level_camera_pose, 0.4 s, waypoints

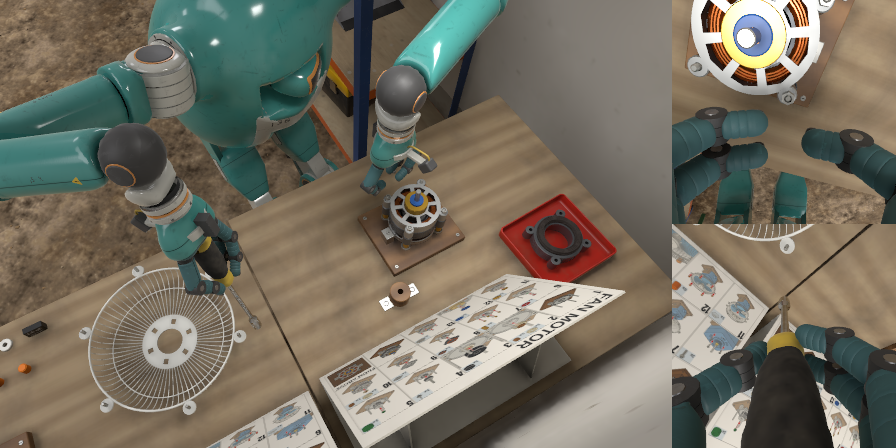R -185 669 270, 24 94 -25, 26 19 95, 15, tips 0 -17 145, 12 15 146, -12 16 146. L 75 777 501, -2 100 -1, -71 -2 -70, 20, tips 0 19 130, 12 -18 130, -12 -17 130. Base. Camera 930, -2 88 47, 100 3 0
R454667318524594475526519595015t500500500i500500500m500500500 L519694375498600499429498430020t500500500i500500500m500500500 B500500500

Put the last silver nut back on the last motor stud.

R454667318524594475526519595000t500520491i500485494m500485494 L520691384499600499470499405020
